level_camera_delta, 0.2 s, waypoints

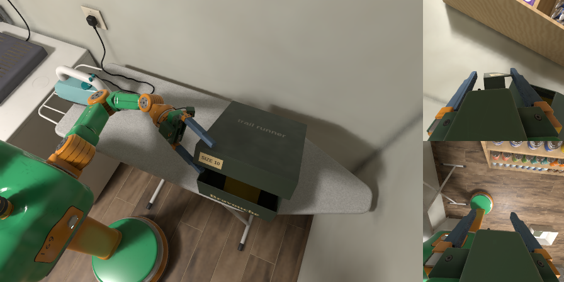R -262 554 -140, 0 100 0, -40 0 -92, 80. L -30 590 277, 66 -6 -75, -35 86 -38, 78. Camera 1722, -2 88 47, 100 2 0

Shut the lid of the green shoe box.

R500500500 L495534487514501497500
